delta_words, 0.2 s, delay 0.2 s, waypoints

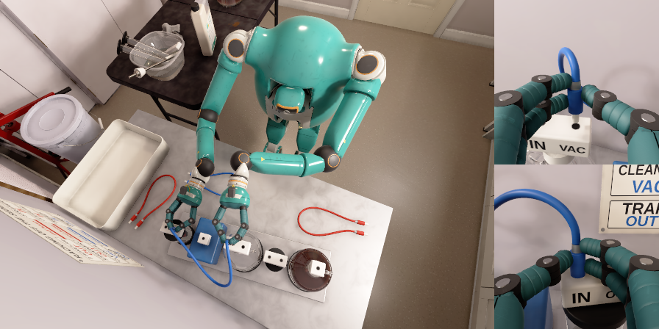R -327 815 151, -38 3 -92, -92 -4 38, 6, tips 0 -11 143, 12 11 146, -12 13 147. L -121 695 94, -16 5 -99, -99 3 16, 8, tips 0 12 145, 12 -12 147, -12 -14 147. Base. Camera 1006, -9 90 42, 100 10 0

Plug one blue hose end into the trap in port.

R left 2 near 2 tipaway 0 open 19t500489502i500511501m500506500 L down 10 near 2 tipright 1 close 8t500479489i500517493m500518492 B499500500
